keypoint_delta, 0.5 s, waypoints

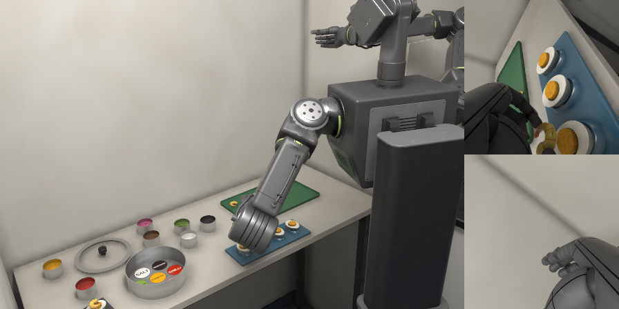R 273 216 1468, -94 2 34, 33 25 91, 81, tips 13 -10 103, 18 89 104, 3 90 105, -11 90 102, -24 88 86. L 50 811 1189, -28 93 23, -62 1 -78, 14, tips 14 -20 91, 15 -57 92, 5 -37 56, -9 -35 50, -18 -34 45. Base. Camera 871, -2 40 91, 100 6 0

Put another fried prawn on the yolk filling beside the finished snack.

R500500500501500499501500499 L489511504528508503511507480t500498499i501505499m500500501r500500501l501500500 B500500500
